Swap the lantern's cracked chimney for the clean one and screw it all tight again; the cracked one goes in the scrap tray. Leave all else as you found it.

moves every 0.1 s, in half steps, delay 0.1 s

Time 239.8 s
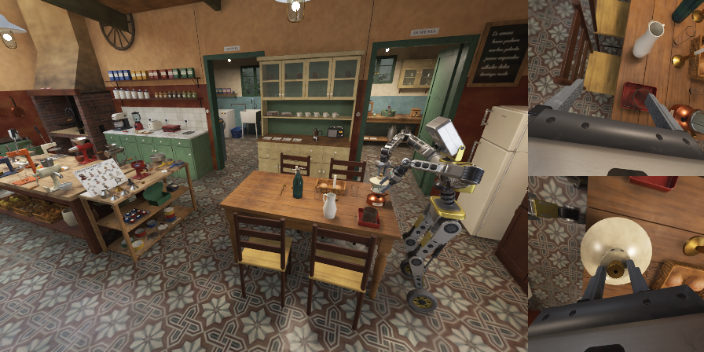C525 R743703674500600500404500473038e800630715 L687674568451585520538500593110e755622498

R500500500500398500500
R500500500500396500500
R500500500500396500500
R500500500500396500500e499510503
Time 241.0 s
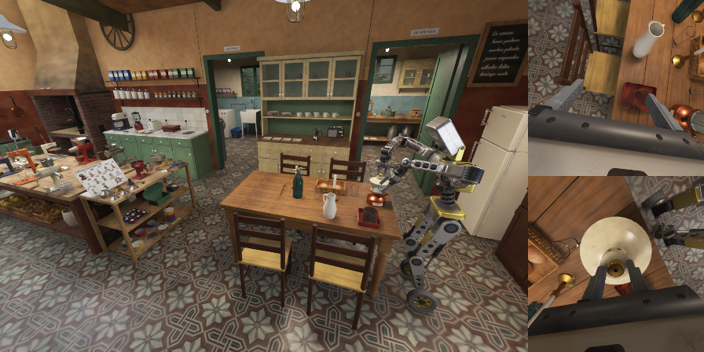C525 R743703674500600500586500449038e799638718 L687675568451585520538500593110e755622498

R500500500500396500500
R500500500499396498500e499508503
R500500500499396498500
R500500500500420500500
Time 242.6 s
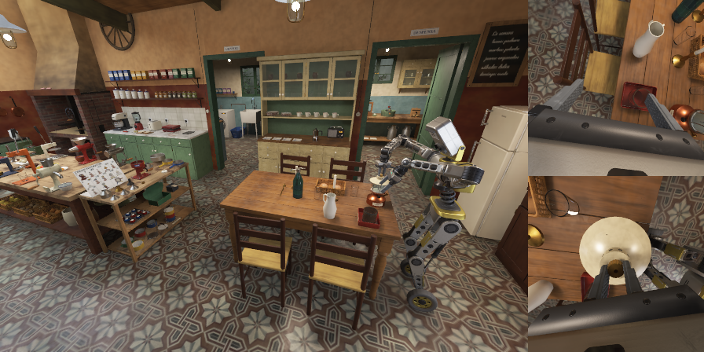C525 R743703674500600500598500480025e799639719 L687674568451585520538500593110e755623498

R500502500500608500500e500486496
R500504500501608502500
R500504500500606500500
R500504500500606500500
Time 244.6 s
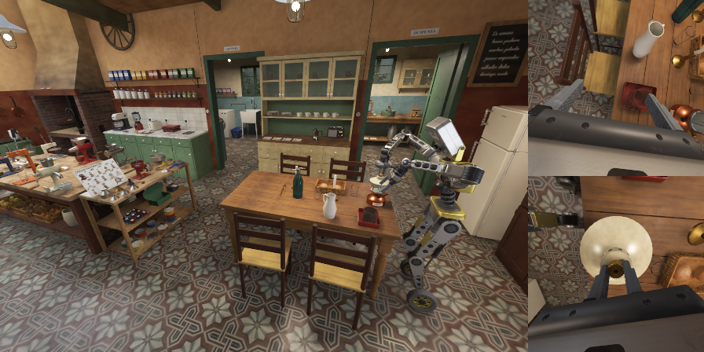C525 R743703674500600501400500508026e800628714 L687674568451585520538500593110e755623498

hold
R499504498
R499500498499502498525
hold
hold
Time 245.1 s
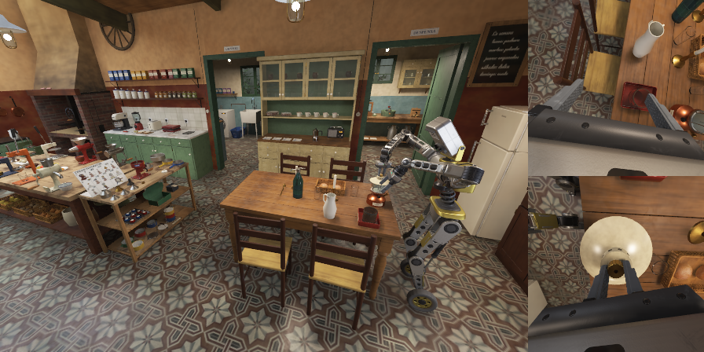C525 R743703674500600500400500509050e799628714 L687675568451585520538500593110e755623498

R500500500
R500494500500500500520
R500470500
R500440500500500500540
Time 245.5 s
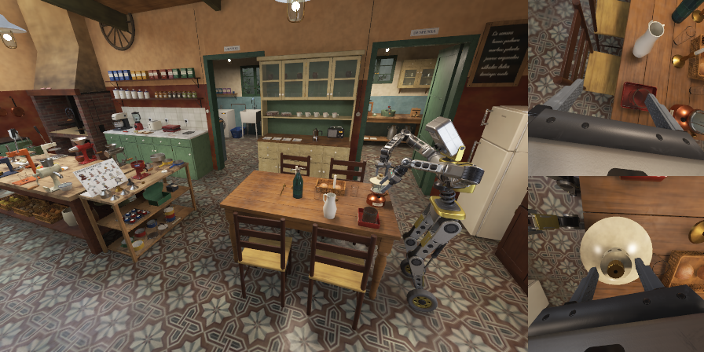C525 R743702674500600500400500509070e800627714 L687674568451585520538500593110e755623498

R504418500500498500500
R510410498500492500500
R514420497500482500500e524472495
R516438496500472500500e520478497
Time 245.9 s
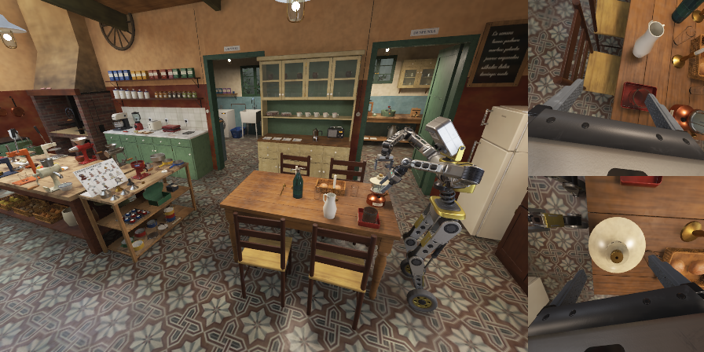C525 R745684674500600500400500504110e805621713 L687674568451585520538500593110e755622498

R514458497500474500500
R510474498500482500500
R506486500
hold
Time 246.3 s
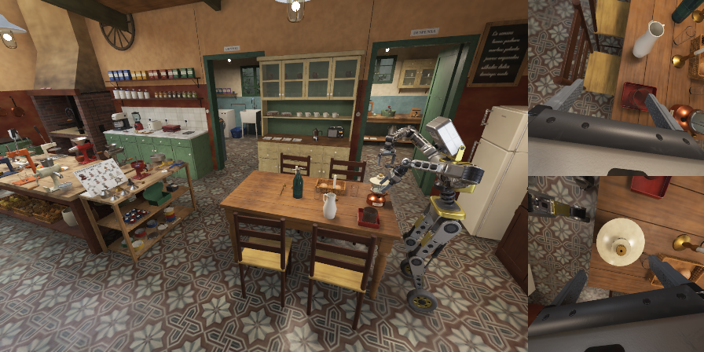C525 R747676673500600500401500488110e808619713 L687675568451585520538500593110e755622498

hold
hold
hold
hold
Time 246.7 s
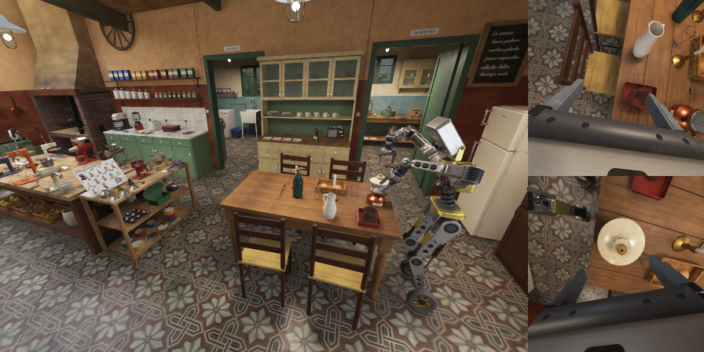C525 R748676673500600500401500488110e808619713 L687675568451585520538500593110e755622498

hold
hold
hold
hold
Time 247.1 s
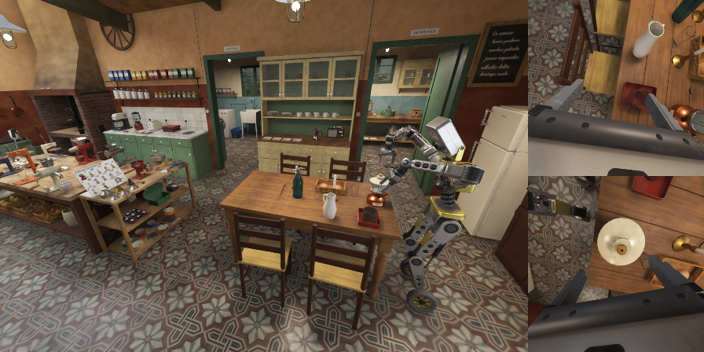C525 R748676673500600500401500488110e808619713 L687674568451585520538500593110e755622498

done
